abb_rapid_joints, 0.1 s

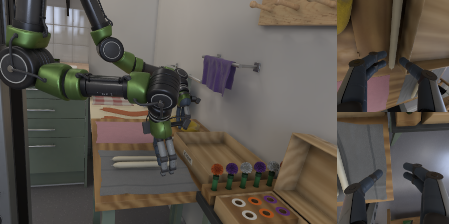R joints 22 -15 109 36 -101 65, 377 -271 105, 17 -7 -98, 8 -99 9, 45, tips 0 -31 146, 12 31 146, -12 31 146. L joints 8 18 59 58 -87 76, 566 152 70, 3 -32 -95, 5 -95 32, 27, tips 0 23 145, 12 -22 147, -12 -22 146. Torso joints 754. Camera 199 -919 455, 25 93 -28, 97 -23 10
T_ROB_R: MoveAbsJ [21.7,-15.3,109.5,35.7,-101.2,64.8], vmax, fine, tool0;
T_ROB_R: g_MoveTo 44.7;
T_ROB_R: Set_thumb [0.0,-31.3,145.7];
T_ROB_R: Set_index [11.5,30.5,146.2];
T_ROB_R: Set_middle [-11.5,30.5,146.2];
T_ROB_L: MoveAbsJ [8.3,18.2,59.3,58.3,-87.2,75.7], vmax, fine, tool0;
T_ROB_L: g_MoveTo 27.0;
T_ROB_L: Set_thumb [0.0,22.6,145.4];
T_ROB_L: Set_index [11.5,-21.6,147.0];
T_ROB_L: Set_middle [-11.5,-21.5,146.1];
Set_torso [753.9];

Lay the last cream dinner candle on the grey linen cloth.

T_ROB_R: MoveAbsJ [21.7,-15.4,109.6,35.7,-101.2,64.8], vmax, fine, tool0;
T_ROB_R: Set_thumb [0.0,-31.6,145.7];
T_ROB_R: Set_index [11.5,30.7,146.2];
T_ROB_R: Set_middle [-11.5,30.7,146.2];
T_ROB_L: MoveAbsJ [7.6,25.7,44.7,59.2,-83.0,70.1], vmax, fine, tool0;
T_ROB_L: g_MoveTo 26.9;
T_ROB_L: Set_thumb [0.0,22.2,145.0];
T_ROB_L: Set_index [11.5,-21.5,147.1];
T_ROB_L: Set_middle [-11.5,-21.1,146.0];
